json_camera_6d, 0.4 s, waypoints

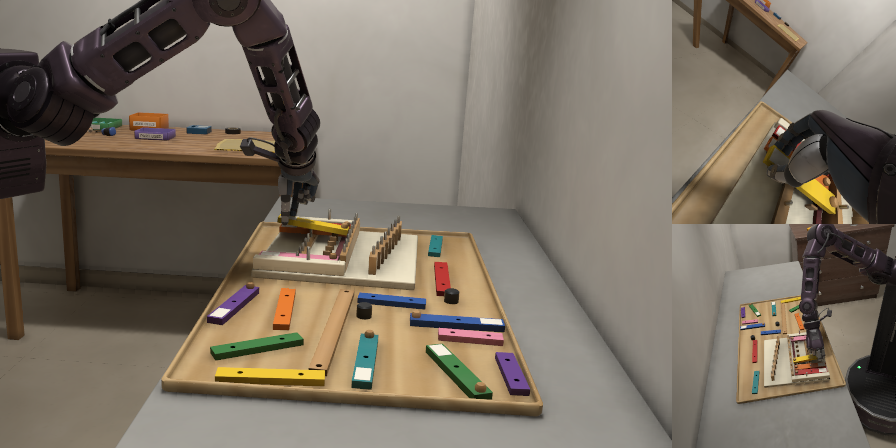R -88 -15 1279, -14 95 28, 13 -26 96, 19, tips 13 21 105, 20 52 106, 6 53 105, -9 33 50, -18 35 43. Base. Camera 401, 4 -96 -27
{"arm": {"position": [-0.088, -0.015, 1.279], "rotation": [-0.982, -0.166, 0.089, 0.131, -0.263, 0.956], "gripper": 0.019, "thumb": [0.013, 0.021, 0.105], "index": [0.020, 0.052, 0.106], "middle": [0.006, 0.053, 0.105], "ring": [-0.009, 0.033, 0.050], "little": [-0.018, 0.035, 0.043]}, "base": [0.000, 0.000, 0.000]}

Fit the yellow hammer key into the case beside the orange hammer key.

{"arm": {"position": [-0.090, -0.010, 1.283], "rotation": [-0.982, -0.151, 0.115, 0.151, -0.256, 0.955], "gripper": 0.005, "thumb": [0.014, 0.033, 0.102], "index": [0.019, 0.047, 0.104], "middle": [0.005, 0.048, 0.104], "ring": [-0.009, 0.033, 0.051], "little": [-0.018, 0.034, 0.044]}, "base": [0.000, 0.000, 0.001]}
